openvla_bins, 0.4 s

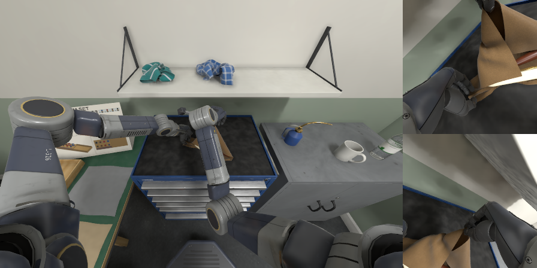R 59 -55 660, 13 46 88, 39 -84 38, 0, tips 15 42 125, 20 53 126, 4 49 126, -13 47 122, -28 49 109. L -82 41 742, 8 72 69, -38 67 -64, 14, tips 16 -34 123, 21 -62 124, 4 -63 124, -12 -66 121, -27 -67 109. Base. Head 0 46. Camera 1549, 0 -70 -72

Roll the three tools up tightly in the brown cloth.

127 128 128 128 128 128 0 128 128 128 128 128 128 128 128 128 128 128 128 128 128 128 127 128 128 128 128 128 55 128 128 128 128 128 128 128 128 128 128 128 128 128 128 128 128 128 128 128 128
